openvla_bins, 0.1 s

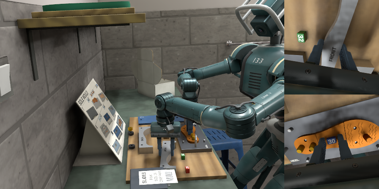R 212 161 1250, 5 97 26, -1 -26 97, 27. L 94 227 1092, 5 96 26, -99 1 13, 36. Base. Camera 547, -5 -96 -26

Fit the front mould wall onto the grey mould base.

127 122 129 128 119 126 63 128 127 128 128 128 128 60 128 128 128
